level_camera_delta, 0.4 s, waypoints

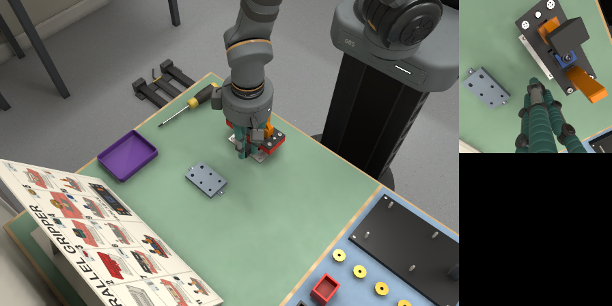R 14 740 529, -1 100 -1, 60 1 80, 20. Base. Camera 809, -3 82 57, 100 3 0

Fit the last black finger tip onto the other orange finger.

R541365540500512499491 B500500500
